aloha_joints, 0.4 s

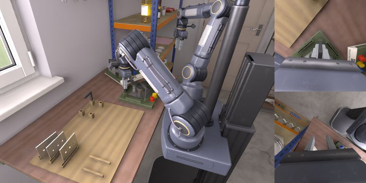R joints 46 -17 -5 101 -14 80 -85, 191 -484 1113, 0 0 -100, -58 82 0, 40. L joints -27 53 21 79 -35 68 -80, 450 -95 958, 2 1 -100, 64 -77 0, 11. Torso joints 514. Base. Camera 112 713 1482, 26 -80 -54, -95 -31 2
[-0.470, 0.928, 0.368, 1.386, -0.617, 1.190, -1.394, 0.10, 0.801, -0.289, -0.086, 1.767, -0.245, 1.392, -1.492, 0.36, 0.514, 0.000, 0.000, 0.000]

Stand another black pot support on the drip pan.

[-0.467, 0.939, 0.362, 1.399, -0.625, 1.167, -1.387, 0.00, 0.801, -0.289, -0.086, 1.767, -0.245, 1.392, -1.492, 0.36, 0.514, 0.000, 0.000, 0.000]
